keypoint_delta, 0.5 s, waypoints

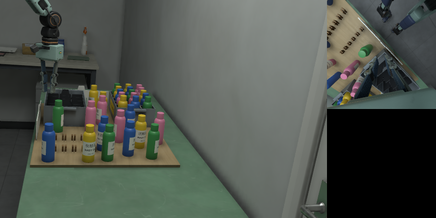R -435 426 1612, 1 100 -1, -96 1 26, 24. Base. Camera 609, 3 28 96, 99 -11 0

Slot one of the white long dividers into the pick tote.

R474516466501499521500499480 B500500500
